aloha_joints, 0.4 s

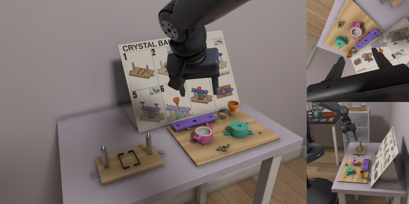R joints -37 23 93 -32 49 53, 491 212 195, 48 -13 -87, 1 99 -15, 72. Torso joints 421. Camera -54 190 450, 85 22 -47, 23 -97 -5
[-0.640, 0.400, 1.624, -0.553, 0.856, 0.930, 0.65, 0.421]

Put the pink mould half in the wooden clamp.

[-0.563, 0.466, 1.551, -0.428, 0.851, 1.054, 0.65, 0.421]
